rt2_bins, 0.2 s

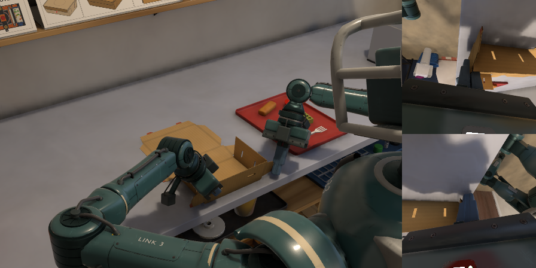R 457 -164 21, -24 49 -84, -89 -45 0, 0. L 467 27 39, 11 -58 -81, 99 -2 15, 1. Base. Camera -257 570 789, 69 -48 -55, -57 -82 0

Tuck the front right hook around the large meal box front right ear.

0 123 116 127 128 129 109 255 128 128 128 128 128 128 254 128 128 128
